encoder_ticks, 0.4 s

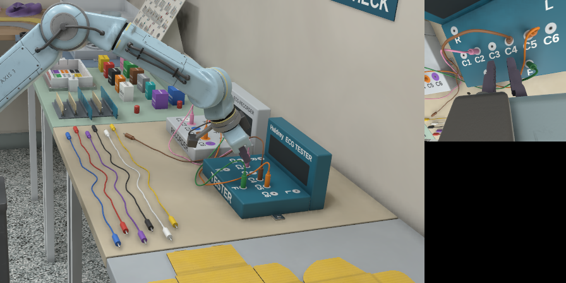R joints 89 41 -21 78 25 44 -43, -51 -681 99, 3 -52 -86, -100 6 -7, 19. Torso joints 396. Base. Camera -1291 -114 659, 87 -34 -37, -34 -94 8
3066,2514,1811,2932,2338,2545,1557,19,396,0,0,2048

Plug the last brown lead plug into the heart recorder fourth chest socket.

2974,2500,1734,2905,2221,2782,1718,19,396,0,0,2048
